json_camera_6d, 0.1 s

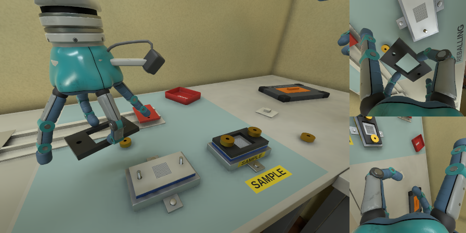R 301 -125 275, -56 31 77, 50 -61 61, 31, tips 0 -23 112, 96 0 108, 0 22 111, -95 0 110. L -114 25 242, 0 88 48, 73 33 -60, 49, tips 0 31 113, 85 0 118, 0 -31 112, -76 0 122. Base. Head -6 29. Camera 220, 0 -88 -48
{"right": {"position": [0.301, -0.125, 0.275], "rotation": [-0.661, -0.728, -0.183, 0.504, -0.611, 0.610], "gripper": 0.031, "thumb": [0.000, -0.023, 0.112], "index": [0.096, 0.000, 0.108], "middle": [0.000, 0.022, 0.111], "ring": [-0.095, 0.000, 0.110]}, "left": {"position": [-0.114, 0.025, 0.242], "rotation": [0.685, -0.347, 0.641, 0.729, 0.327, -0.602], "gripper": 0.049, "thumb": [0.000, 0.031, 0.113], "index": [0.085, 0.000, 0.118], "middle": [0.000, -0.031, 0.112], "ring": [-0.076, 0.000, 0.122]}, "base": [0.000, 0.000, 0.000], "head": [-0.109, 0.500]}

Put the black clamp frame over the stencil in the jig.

{"right": {"position": [0.301, -0.124, 0.275], "rotation": [-0.661, -0.728, -0.184, 0.504, -0.611, 0.610], "gripper": 0.031, "thumb": [0.000, -0.023, 0.112], "index": [0.096, 0.000, 0.108], "middle": [0.000, 0.022, 0.111], "ring": [-0.097, 0.000, 0.108]}, "left": {"position": [-0.087, 0.032, 0.233], "rotation": [0.790, -0.291, 0.539, 0.613, 0.377, -0.695], "gripper": 0.033, "thumb": [0.000, 0.026, 0.111], "index": [0.085, 0.000, 0.118], "middle": [0.000, -0.023, 0.109], "ring": [-0.075, 0.000, 0.122]}, "base": [0.000, 0.000, 0.000], "head": [-0.110, 0.500]}
